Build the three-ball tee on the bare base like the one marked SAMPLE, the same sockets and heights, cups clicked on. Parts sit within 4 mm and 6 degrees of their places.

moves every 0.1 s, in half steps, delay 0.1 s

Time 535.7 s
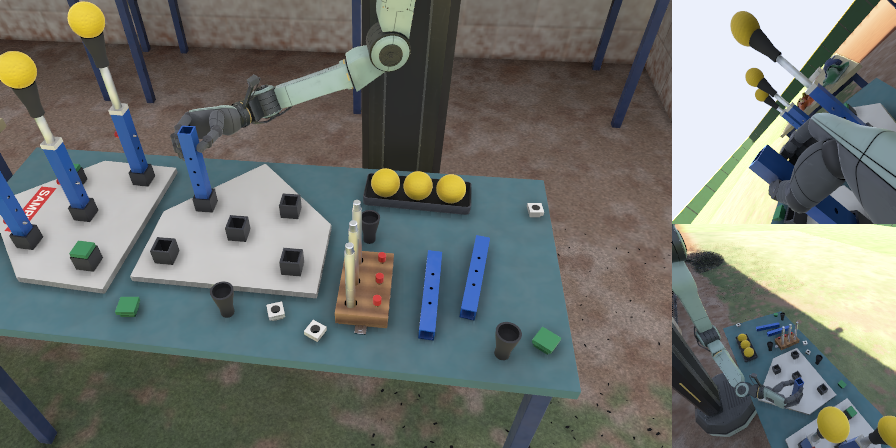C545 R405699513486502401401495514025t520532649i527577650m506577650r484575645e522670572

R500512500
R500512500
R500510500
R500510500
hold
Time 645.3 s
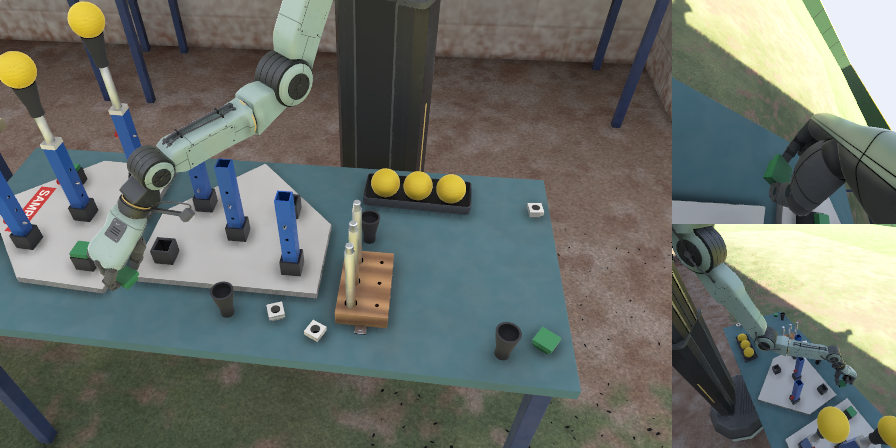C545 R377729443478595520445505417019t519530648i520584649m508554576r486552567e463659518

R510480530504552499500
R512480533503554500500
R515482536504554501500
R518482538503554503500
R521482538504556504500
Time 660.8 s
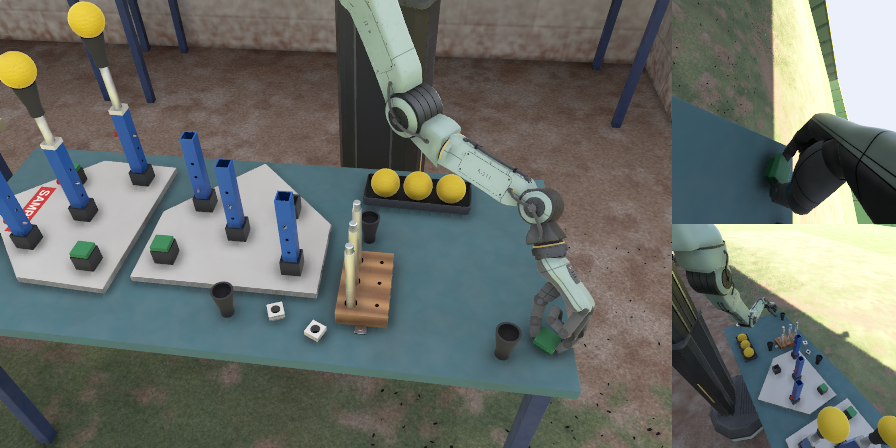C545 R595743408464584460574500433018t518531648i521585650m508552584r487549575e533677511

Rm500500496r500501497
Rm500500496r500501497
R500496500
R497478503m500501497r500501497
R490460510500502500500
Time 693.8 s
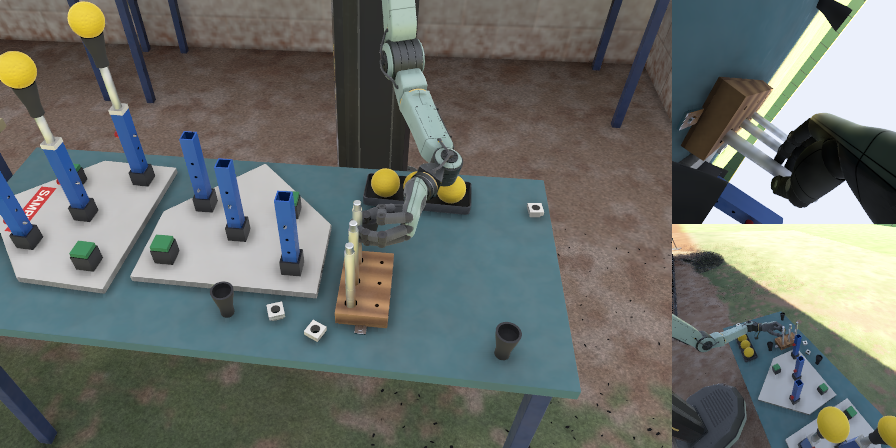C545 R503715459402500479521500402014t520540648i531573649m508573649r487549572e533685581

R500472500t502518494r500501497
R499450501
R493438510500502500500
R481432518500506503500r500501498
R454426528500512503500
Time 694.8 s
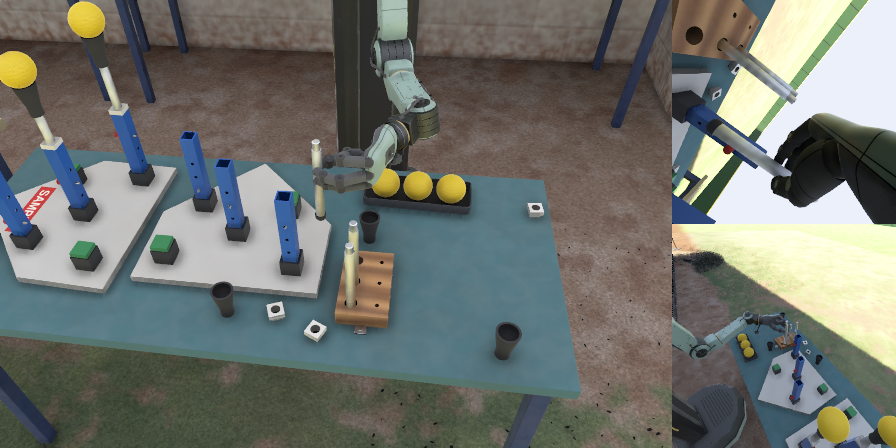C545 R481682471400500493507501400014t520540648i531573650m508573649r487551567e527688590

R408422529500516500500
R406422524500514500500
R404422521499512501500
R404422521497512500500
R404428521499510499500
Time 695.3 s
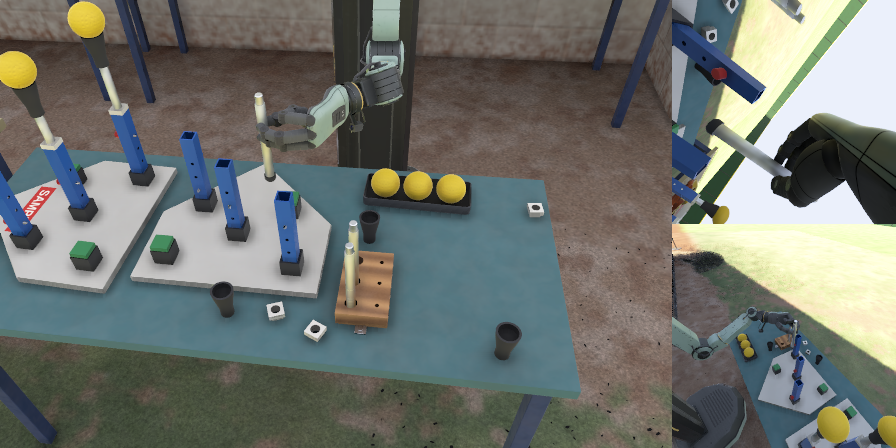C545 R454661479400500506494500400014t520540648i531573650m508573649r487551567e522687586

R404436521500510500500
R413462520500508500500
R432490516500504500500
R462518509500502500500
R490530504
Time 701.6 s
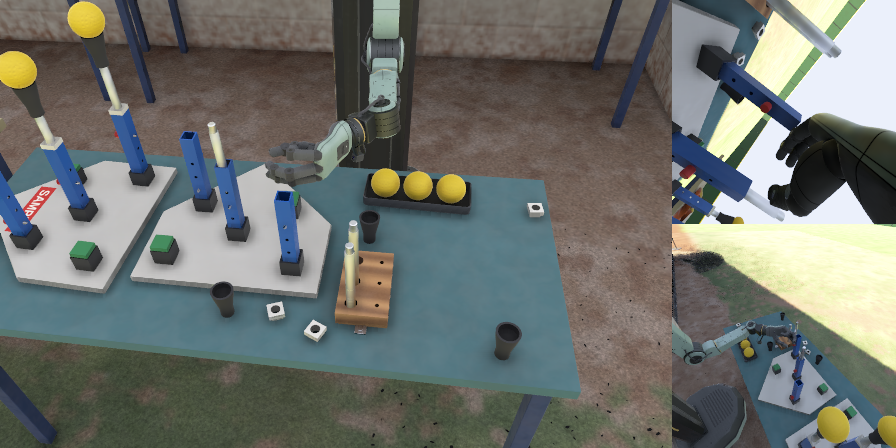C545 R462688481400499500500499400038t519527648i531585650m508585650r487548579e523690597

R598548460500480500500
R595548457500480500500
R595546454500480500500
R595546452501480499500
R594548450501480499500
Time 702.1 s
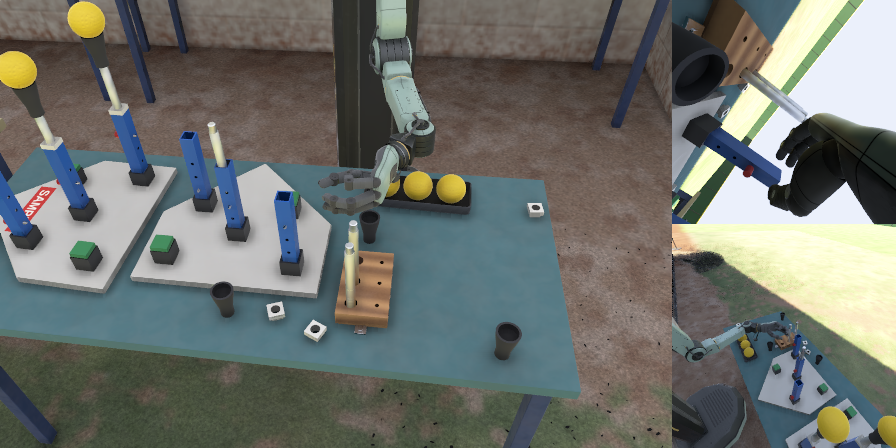C545 R489701469402498481519498402038t519527648i531585650m508585650r487548579e527689595

R588546447501480499500
R580544444503482497500
R559536446503486497500
R533528451501488499500
R499516465501492499500
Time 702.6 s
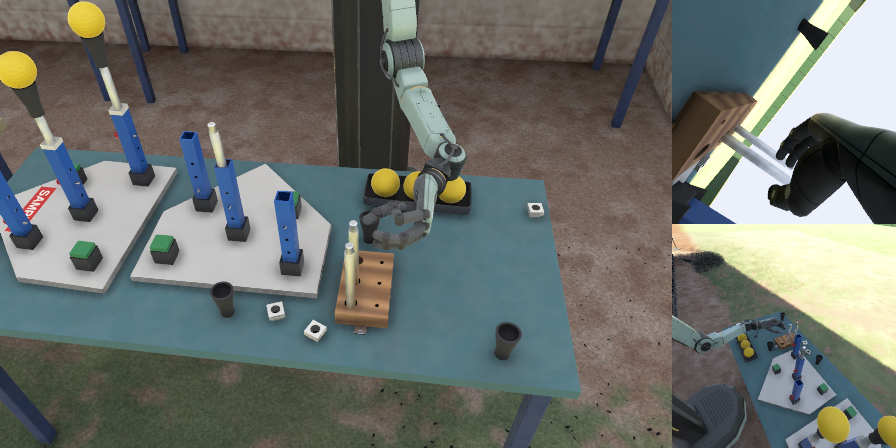C545 R512713454406499465535499406038t519527648i531585650m508585650r487548579e533685582

R476506481
R479500493
hold
hold
hold
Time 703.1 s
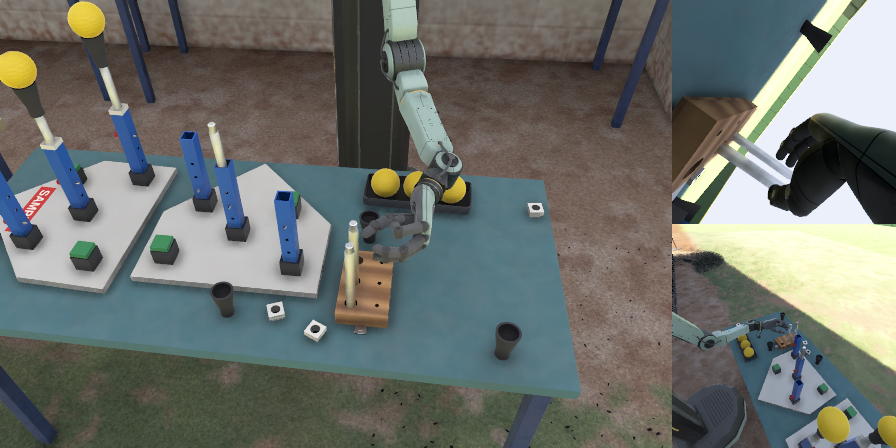C545 R510715448407500462538500407038t519527648i531585650m508585650r487548579e533683578

R484500496
R469500488
R463500485
R469500485
R476498490
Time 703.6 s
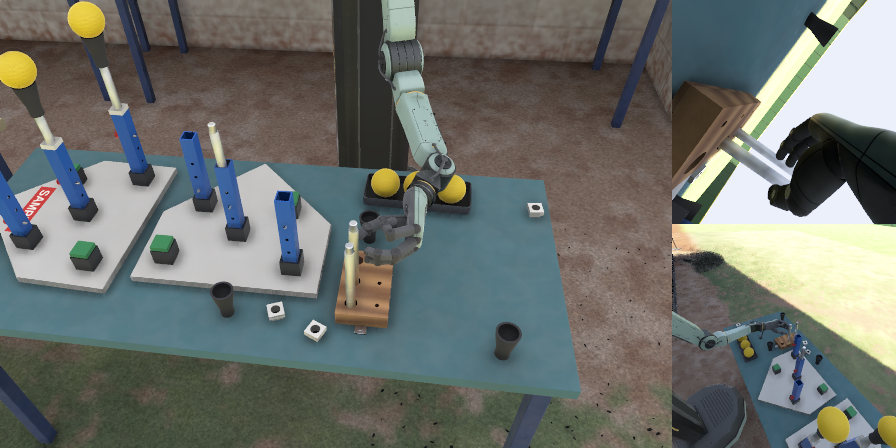C545 R505715446407500462538500407038t519527648i531585650m508585650r487548579e531683576

R483498491
R490500496
hold
hold
hold
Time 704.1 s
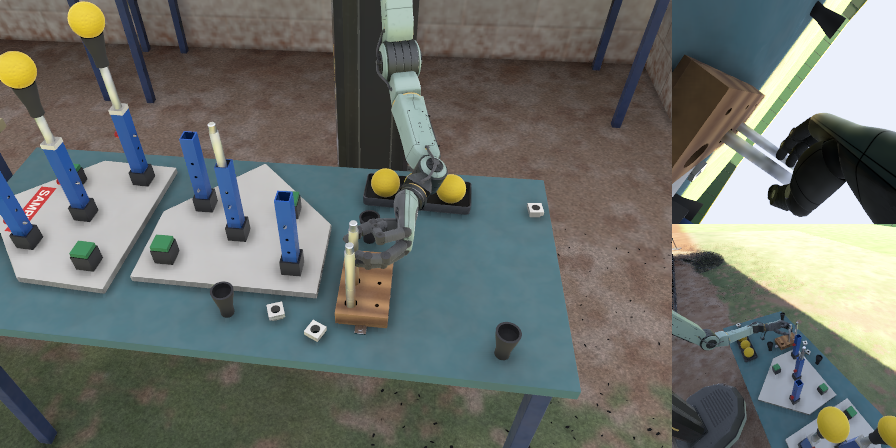C545 R501715445407500462538500407038t519527648i531585650m508585650r487548579e530682575

Rt500501500i500498500m500498500
Rt500505500i500495500m500495500
hold
Ri500495500m500495500
Rt500503500i500495500m500495500
Rt500503500i500495500m500495500
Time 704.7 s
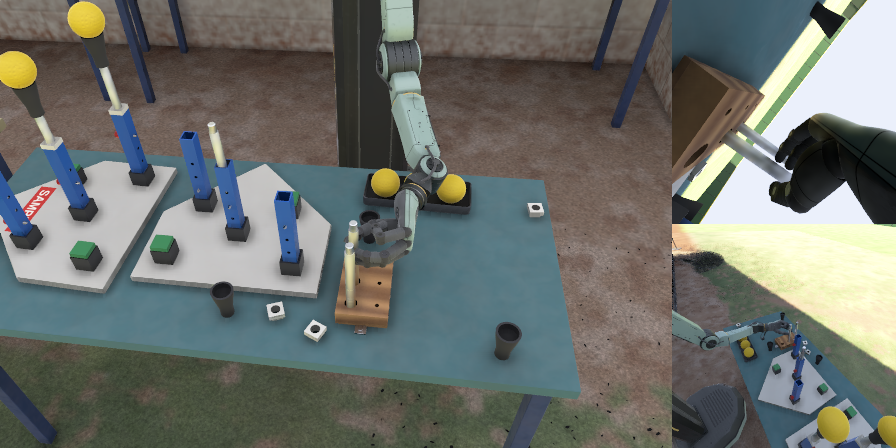C545 R501715445407500462538500408027t520532648i531579650m508579650r487548579e530682575

Ri500495500m500495500
Rt500503500i500495500m500495500
Rt500503500i500495500m500495500
Rt500504500i500495500m500495500
Rt499500500i499499500m500499500
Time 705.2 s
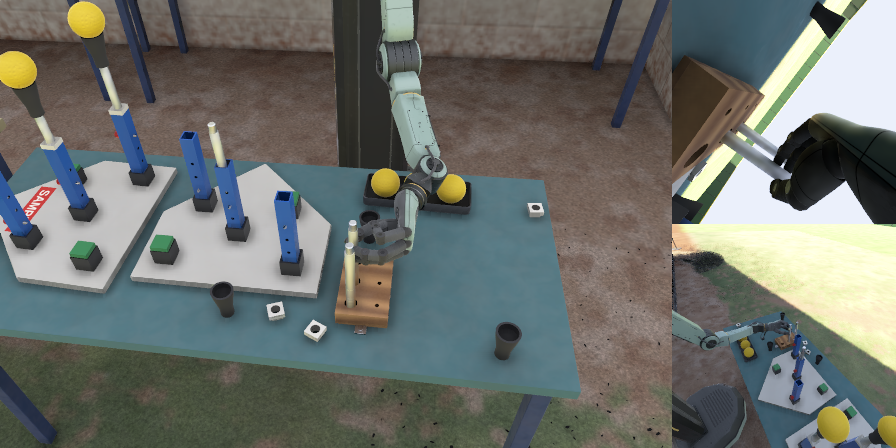C545 R501715445407500462538500407017t520535649i531572650m508572650r487548579e530682575

Rt500507498i499497498m500497498r500500499
Rt501515496i498494498m500494497r500500496
Rt502519494i499491497m499492496
Rr500500496
Rt502518495i499490497m499490496r500500497
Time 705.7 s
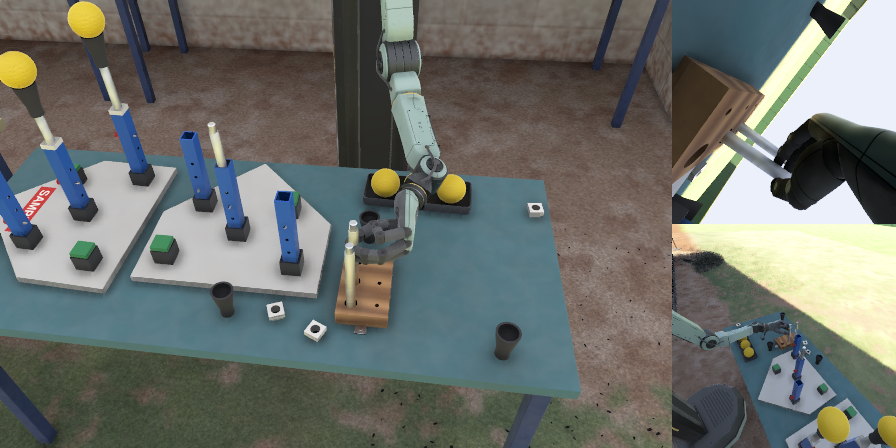C545 R501715445407500462538500407014t520537648i531571650m508571650r487548576e530682575

Rr500500497
Rr500501497
Rr500501497
R500496500
R500478500r500501497
R499458501
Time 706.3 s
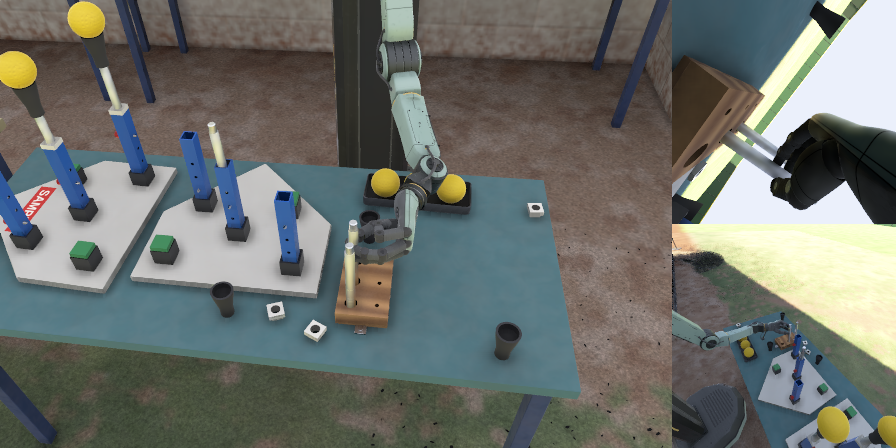C545 R501714445407500462538500407014t520537648i531570650m508571650r487549571e530682575

R499446501
R496438501r500502499
R483422503500502500500
R469408505
R462398509497502500500
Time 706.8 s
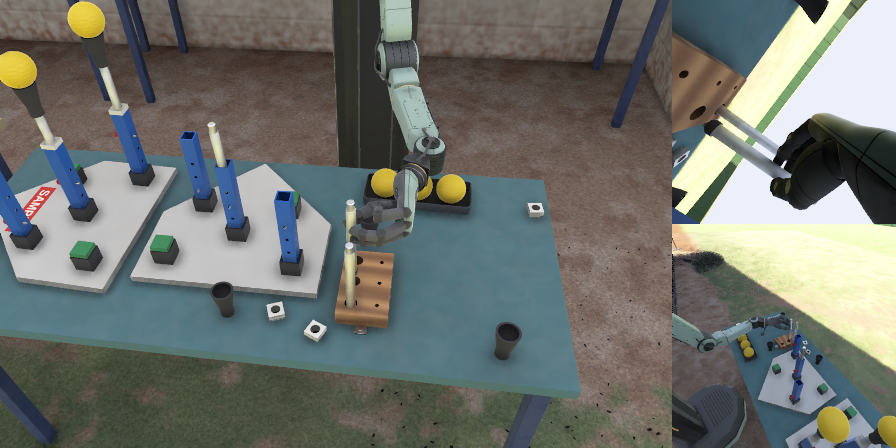C545 R499699445407501462538500407014t520537648i531570650m508570650r487552568e529684579

R456394512
R455392514497502500500
R455394516497502500500
R452396519
R445400523
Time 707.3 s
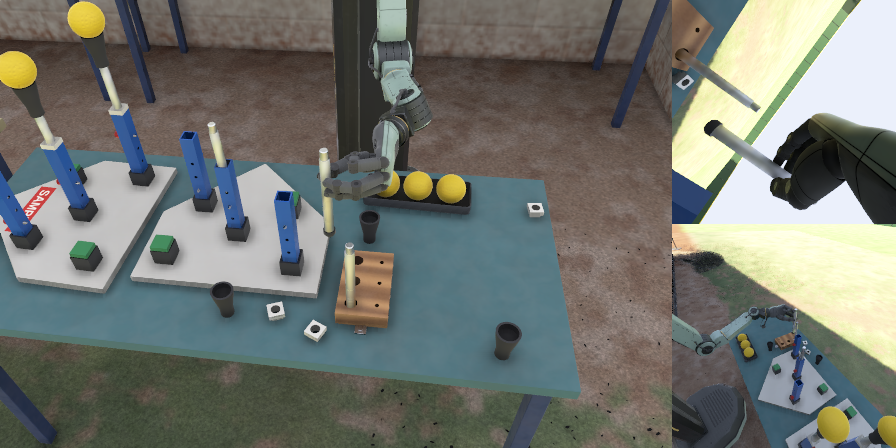C545 R487670449407501463537498407014t520537648i531570650m508570650r487552568e525685581

R435410527500500500500
R430428529501498501500
R436464526
R446496522503500503500
R470520512
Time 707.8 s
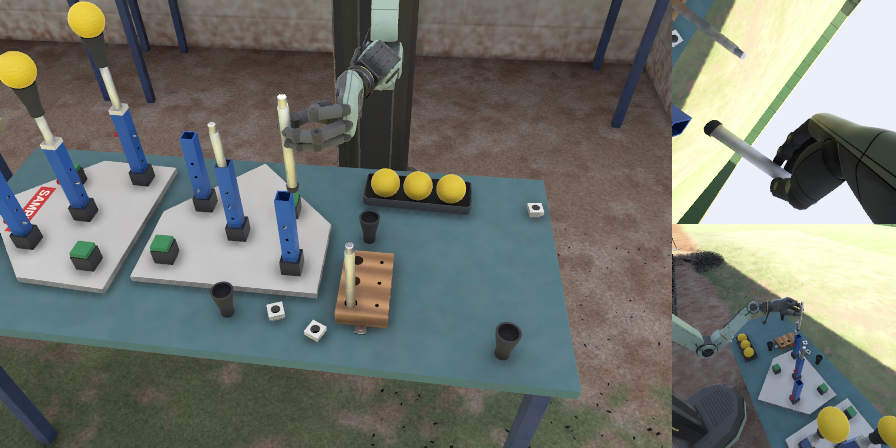C545 R470650456407501462538498407014t520537648i531570650m508570650r487552568e520685581

R490530504
R500522500
hold
hold
hold
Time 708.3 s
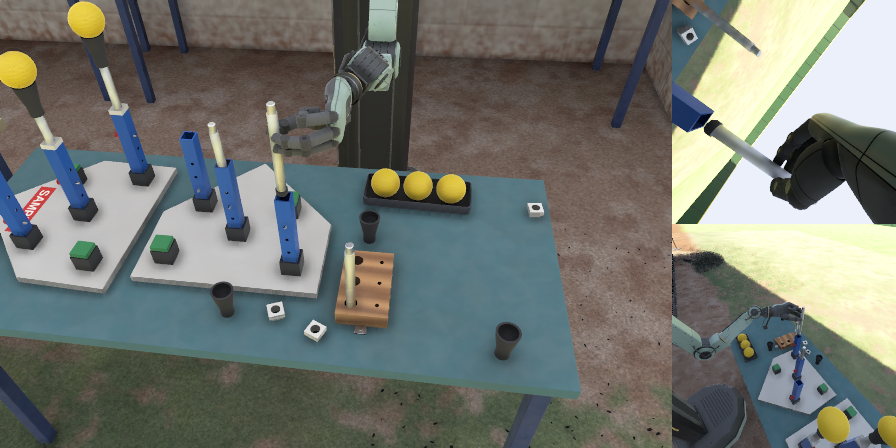C545 R466654457407500462538500407014t520537648i531570650m508570650r487552568e519686584

R501502501
R501504504
R501506504
R500508503
R501510501
R500508500
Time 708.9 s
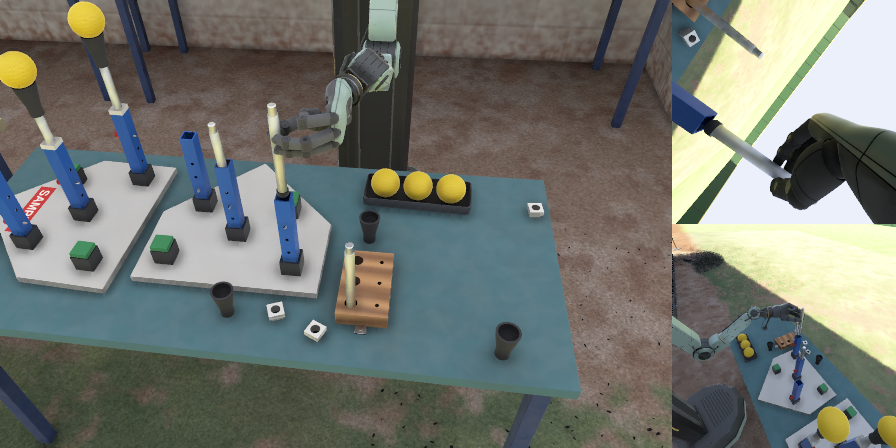C545 R466656458407501462538500407014t520537648i531570650m508570650r487552568e519686585

R500508500
R500510500
R500510500
R500508500
R500506500
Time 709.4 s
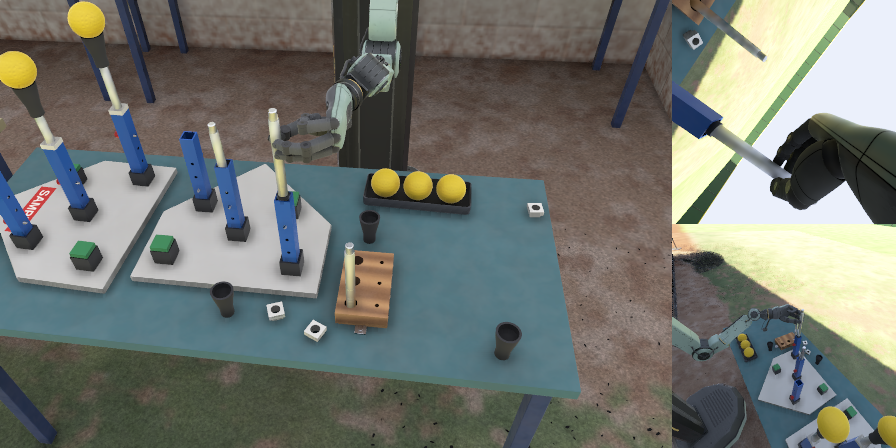C545 R466658458407500462538500407014t520537648i531570650m508570650r487552568e519687586

hold
hold
hold
R501510501
R500520500
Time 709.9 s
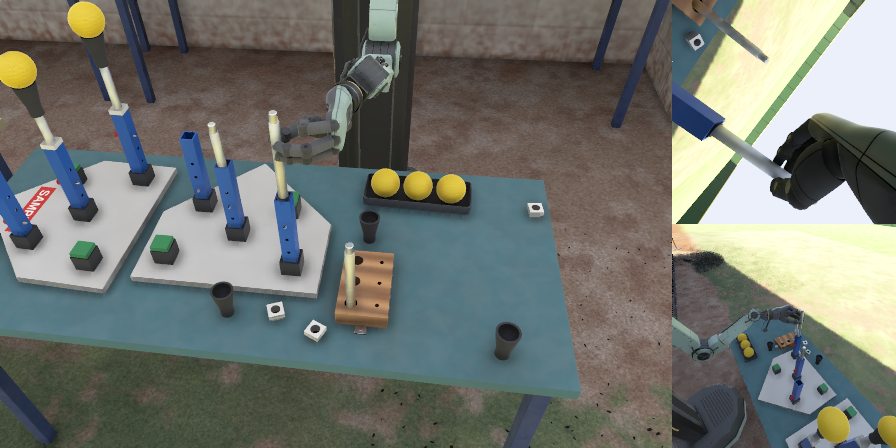C545 R466659458407500462538500407014t520537648i531570650m508570650r487552568e519687586

R500526500
R500528500501500499500
R501530499
R500532500
R500532500
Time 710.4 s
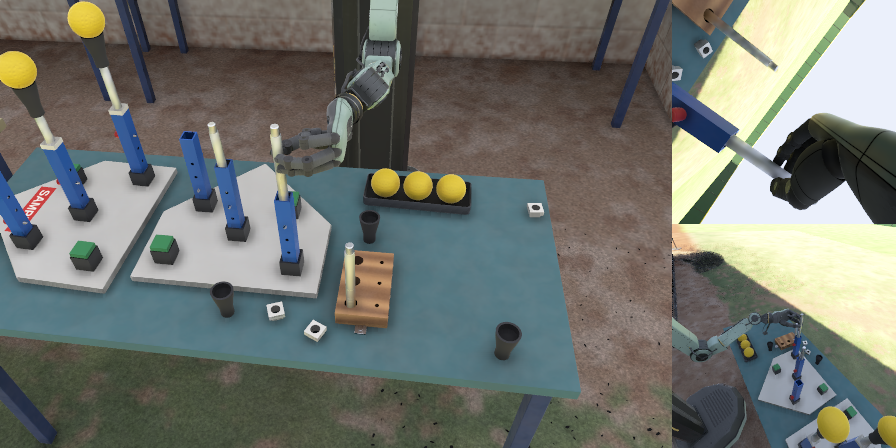C545 R466667458407501462538500407014t520537648i531570650m508570650r487552568e520687588

R500526500
R500520500
R500512500
R500508500
hold
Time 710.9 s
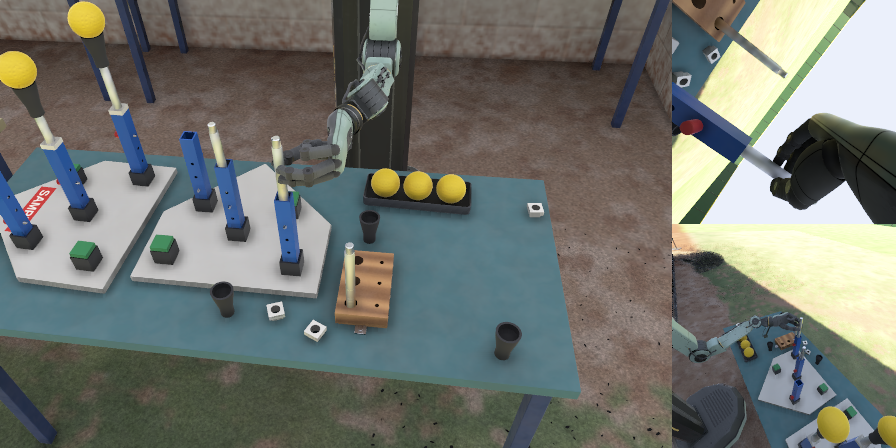C545 R466673458407501462538500407014t520537648i531570650m508570650r487552568e520688590

R500502500
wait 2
Rt500510497i499495498m500496498
Rt501500500i500499500m500499500
Rt500499500i500501500m500501500
hold
Rt500500499i500501500m500501500
Rt500499500i500501500m500501500
Rt500496500i500506500m500506500r500500501
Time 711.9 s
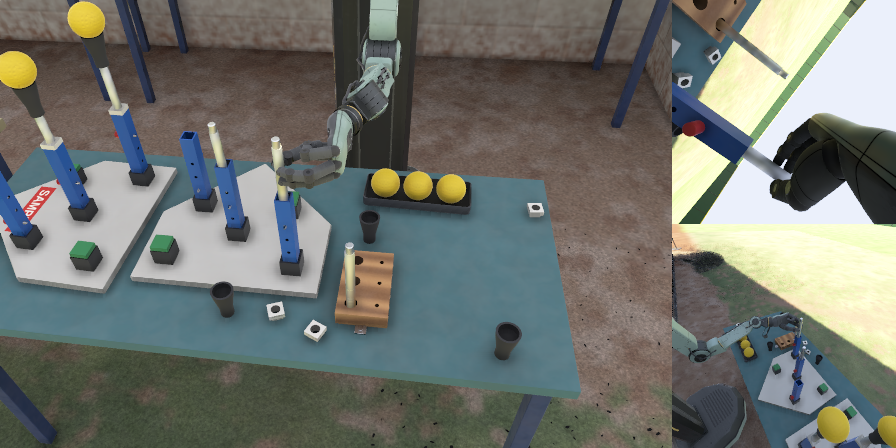C545 R466673458407501462538500407018t519534648i531572650m508572650r487552568e520688590

Rt500493500i500510499m500509499r500498505
Rt500495500i499508500m500508500r500497508
Rt500499500r500497508
Rt500502500r500499506
Rr500499504
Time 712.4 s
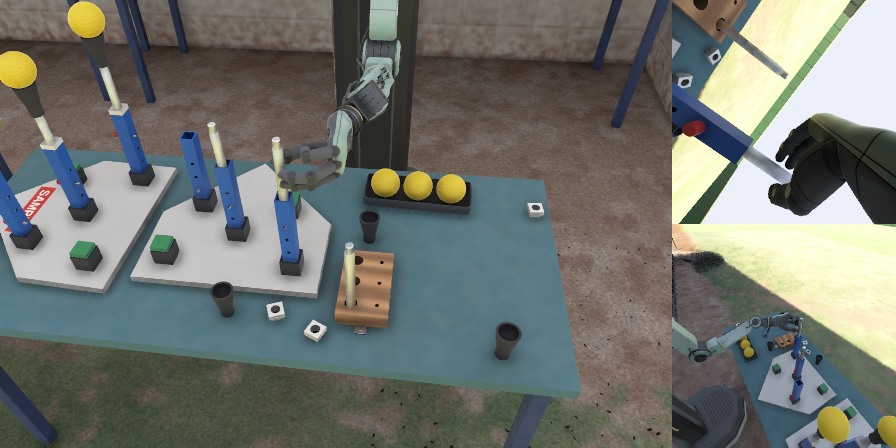C545 R466674458407501462538500407033t519529648i531581650m508581650r487549576e520688590

hold
hold
R521492510t500497501i500503500m500503500
R542488517
R555496511t500498500m500503500
R561510499
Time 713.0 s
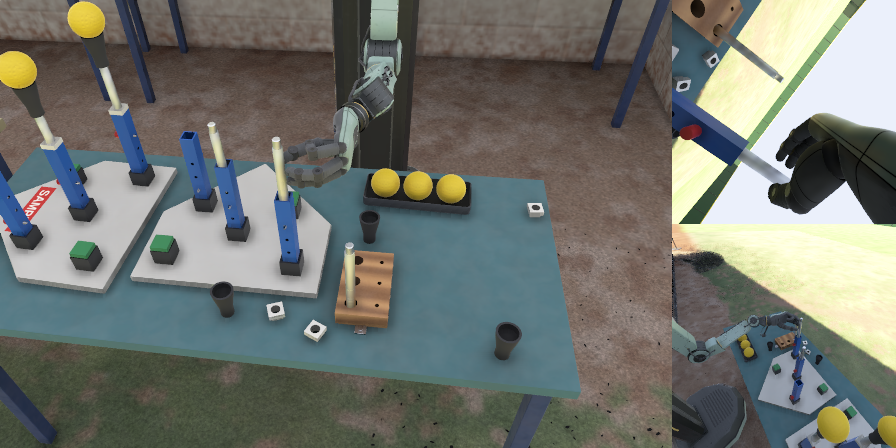C545 R471672460407501462538500407036t519528649i530584650m508583650r487548579e521689592

R570534480
R577554464
R580564456
R577566453
R576568451
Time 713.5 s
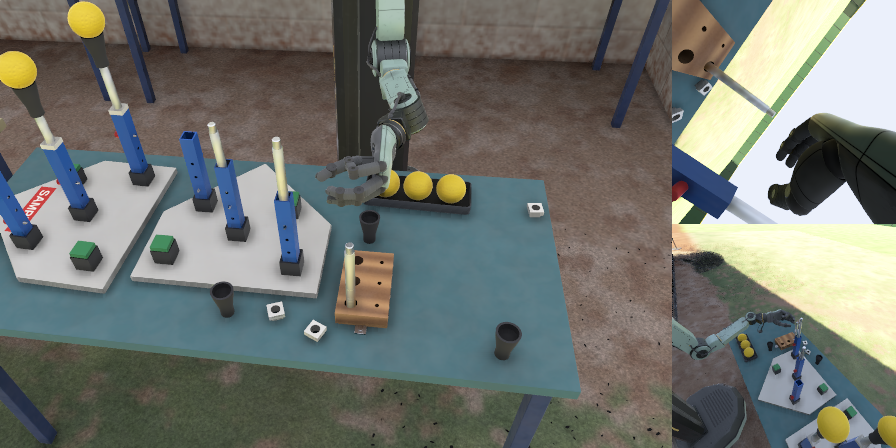C545 R490682453407501463537500407037t519528649i530584650m508585650r487548579e526687588

R573568451500500500500
R564564454
R556556457500498500500
R537546461
R519536465
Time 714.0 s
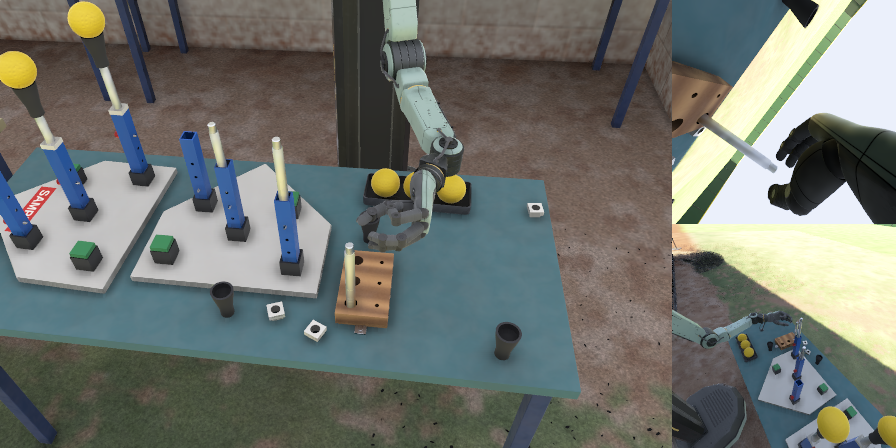C545 R509700440407499463537500407037t519528649i530584650m508585650r487548579e533681573

R496522473
R478508483
R477502491
R489500497
hold
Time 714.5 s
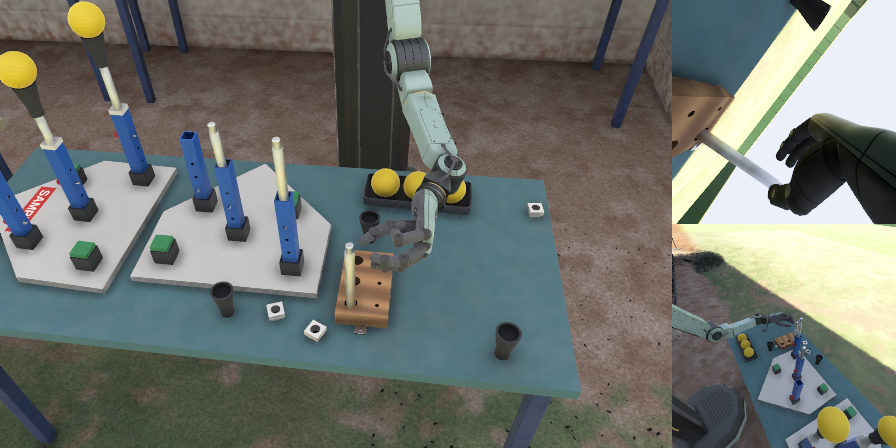C545 R508705434407500463537500407037t519528649i530584650m508585650r487548579e534676564

hold
R486500494
R470500487
R466500485
R469500485
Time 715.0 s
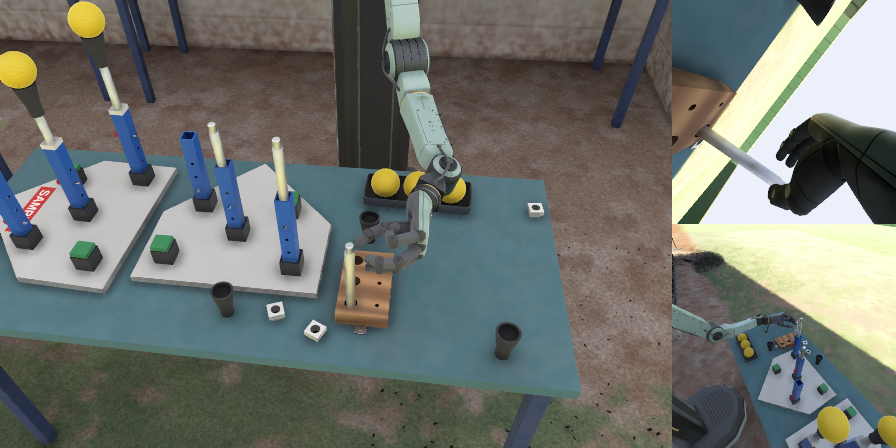C545 R505705432407500463537500407037t519528649i530584650m508585650r487548579e533676563

R473498490
R482498493
R492500497
hold
R500500500
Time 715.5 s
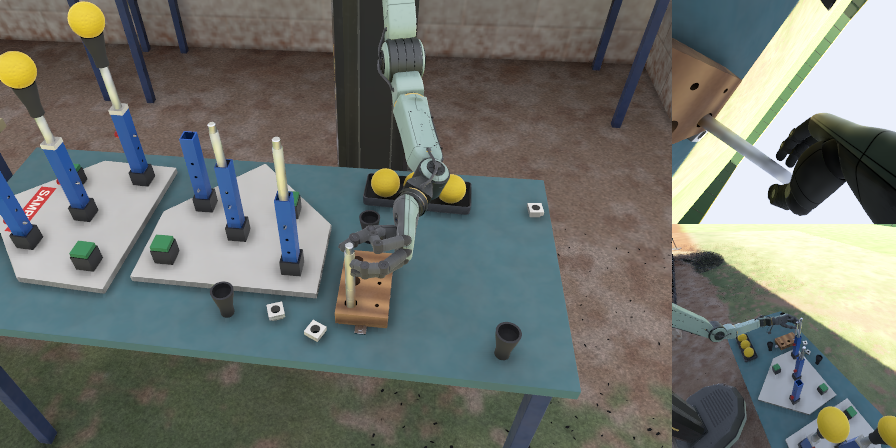C545 R499705430407500462538500407037t519528649i530584650m508585650r487548579e531674561

hold
Rt500502500i500497500m500498500
Rt500505500i500494500m500494500
Rt500505500i500494500
Rt500504500i500494500m500494500
Rt500504500i500494500m500494500
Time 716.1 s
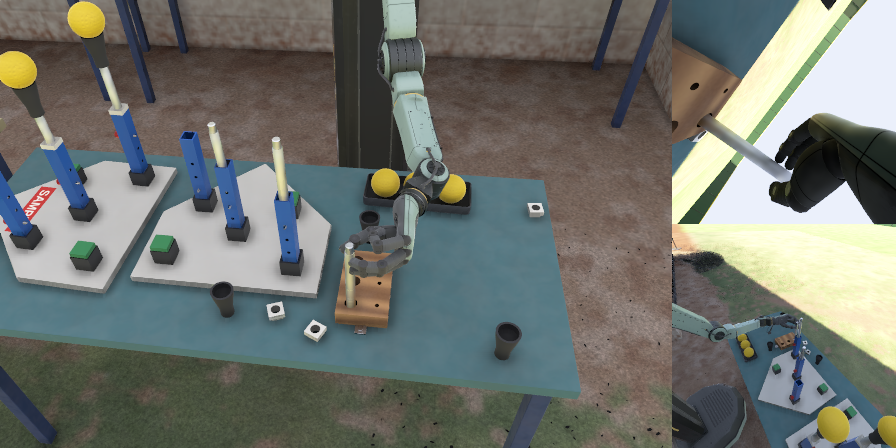C545 R498705430407500462538500407027t519533649i530579650m508579650r487548579e530674561

Rt500504500i500494500m500494500
Rt500504500i500494500m500494500
Rt500504500i500493500m500494500
Rt500499500i500499499m500494499
Rt500505499i500497499m500498499
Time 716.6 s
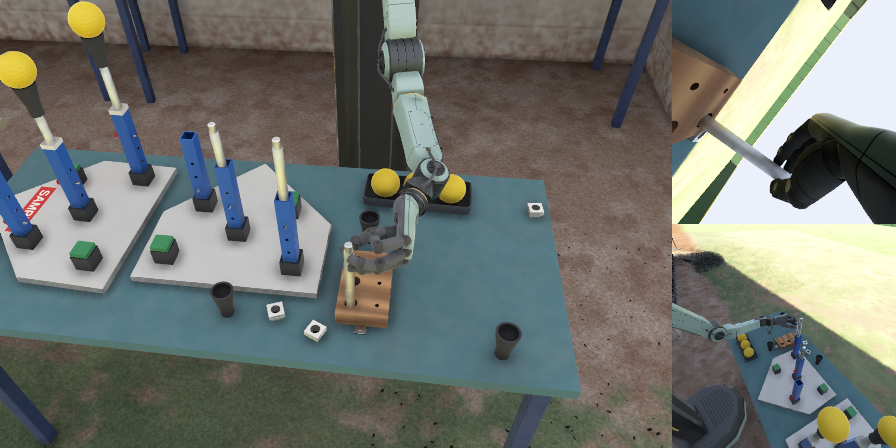C545 R499705430407500462538500407016t519535649i531571651m508571651r487548579e530674561

Rt501513496i499494497m500496497r500501497
Rt502521494i498491497m499494496r500500496
Rt502520494i498490497m499492496
Rm499491496r500500497
Rr500500497
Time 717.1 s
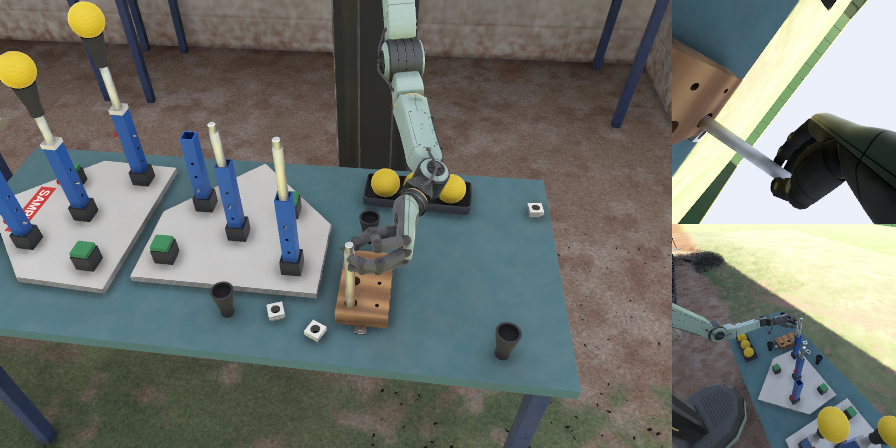C545 R499705430407500462538500407014t519537648i531571650m508571650r487548575e530674561

Rr500500497
Rr500501497
R500496500r500501497
R500478500
R500460500r500501497
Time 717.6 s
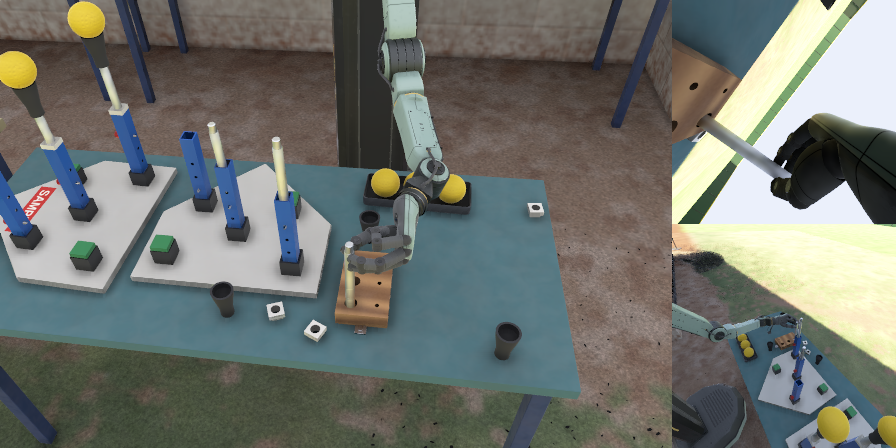C545 R499704430407500462538500407014t519537648i531571650m508571650r487549571e530675561

R499448501
R493442501
R475432503500504500500i498489496r500502499
R455420505501510501500
R442408509500512500500
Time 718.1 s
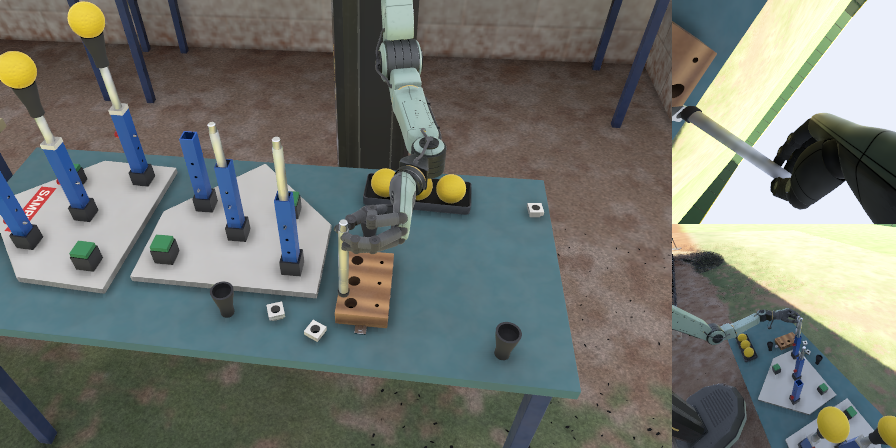C545 R495688430407501464536500407014t519537648i531571650m508571650r487551568e529677565

R436402515501512499500
R432402519501510499500
R430404523501510499500
R428408529501510499500
R426410533500508500500
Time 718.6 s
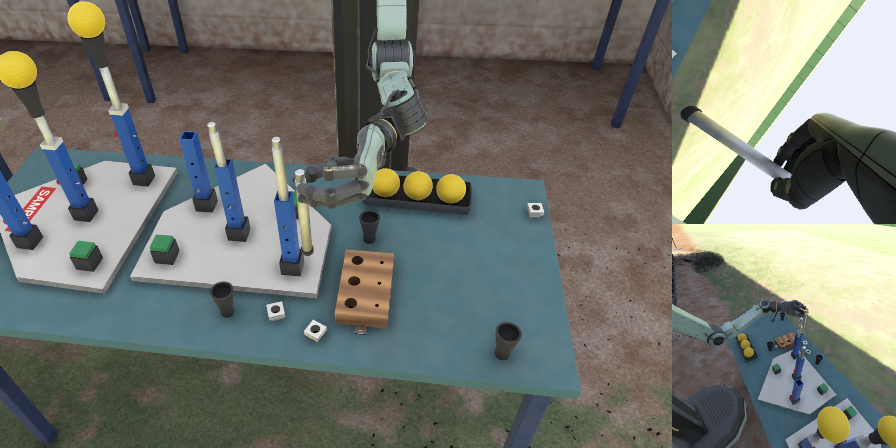C545 R476662436404503474526501404014t519537648i530570650m508571650r487552567e524676564

R423416539500508500500
R419426546499510499500
R414442556499510499500
R410458565497508500500
R409472572496510501500
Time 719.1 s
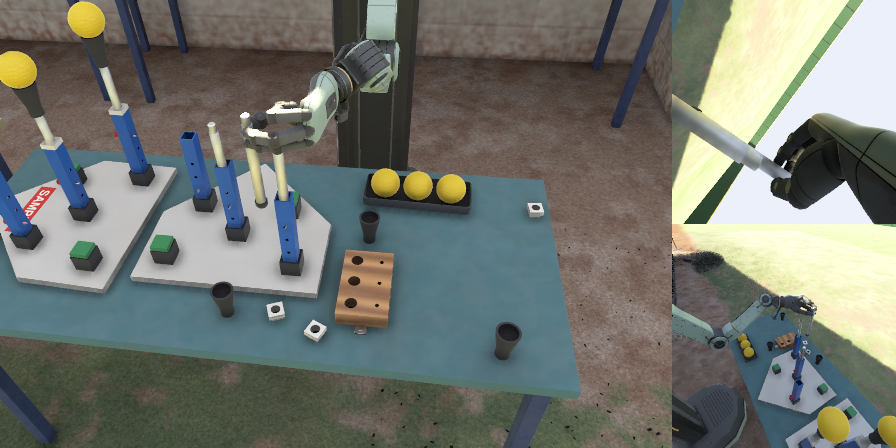C545 R454643449402504481519500402014t519537648i530570650m508571650r487552567e516676564

R409480575496512501500
R411490578496514501500
R414494578494514503500
R417496581496516504500
R421496588499518504500
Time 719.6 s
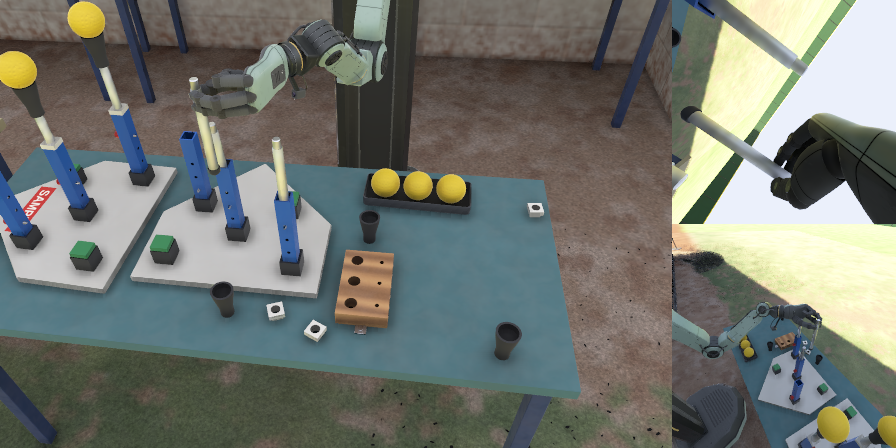C545 R429639471400502492508496400014t519537648i530570650m508571650r487552567e508680573

R431498595500518503500
R441496600500518503500
R451496601501518501500
R458498600506518500500
R466508583506514500500
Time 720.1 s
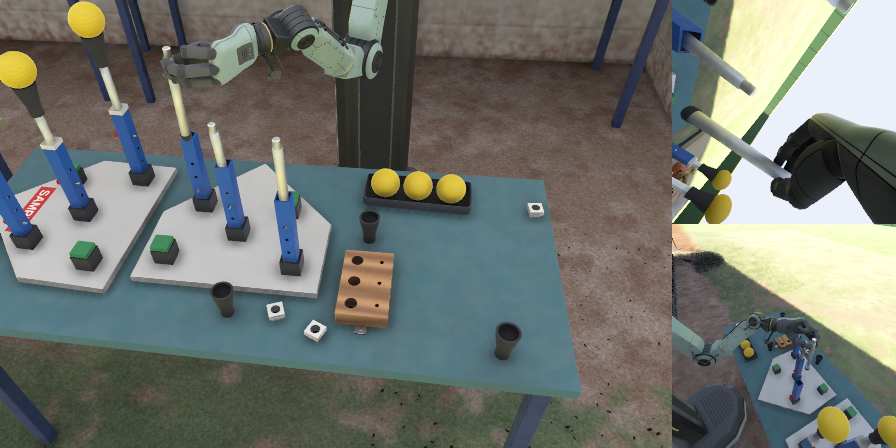C545 R412638499400500507493497400014t519537648i530570650m508571650r487552567e505684584

R478520561506510500500
R490530532503508500500t502519494m500492497
R497534508
R501522499
hold
